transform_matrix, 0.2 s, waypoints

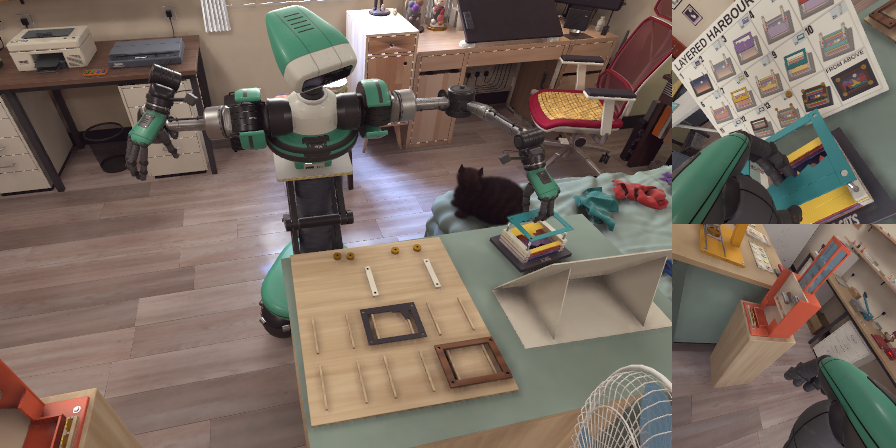R 327 -449 309, 0 0 -100, 76 -65 0, 96, tips 15 -12 123, 21 106 124, 4 106 125, -13 107 122, -28 104 102. L 492 599 119, 0 0 -100, -96 -28 0, 28, tips 14 -26 124, 24 -71 126, 7 -68 125, -10 -43 56, -22 -42 51. Base. Camera 1336 -154 925, -74 13 -66, 18 98 0
right matrix: 0.650 0.760 0.000 0.327 0.760 -0.650 0.002 -0.449 0.001 -0.002 -1.000 0.309; gripper: 0.096; thumb: 0.015 -0.012 0.123; index: 0.021 0.106 0.124; middle: 0.004 0.106 0.125; ring: -0.013 0.107 0.122; little: -0.028 0.104 0.102
left matrix: 0.277 -0.961 0.003 0.492 -0.961 -0.277 0.002 0.599 -0.001 -0.003 -1.000 0.119; gripper: 0.028; thumb: 0.014 -0.026 0.124; index: 0.024 -0.071 0.126; middle: 0.007 -0.068 0.125; ring: -0.010 -0.043 0.056; little: -0.022 -0.042 0.051
base: 0.000 0.000 0.000

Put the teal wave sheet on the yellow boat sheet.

right matrix: 0.650 0.760 0.000 0.327 0.760 -0.650 0.003 -0.449 0.002 -0.002 -1.000 0.309
left matrix: 0.285 -0.958 0.011 0.491 -0.958 -0.285 0.000 0.599 0.003 -0.011 -1.000 0.118; gripper: 0.014; thumb: 0.016 -0.037 0.122; index: 0.023 -0.064 0.124; middle: 0.006 -0.064 0.124; little: -0.022 -0.042 0.050
